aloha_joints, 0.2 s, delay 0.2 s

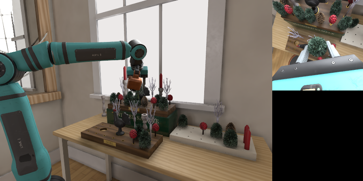R joints 33 -14 101 28 82 111, 526 -178 343, 41 29 -86, 58 -82 0, 57. Camera -162 -694 445, 78 60 -15, 61 -79 -2
[0.575, -0.247, 1.755, 0.489, 1.433, 1.933, 0.52]

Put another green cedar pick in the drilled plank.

[0.534, -0.437, 1.983, 0.469, 1.356, 2.009, 0.48]
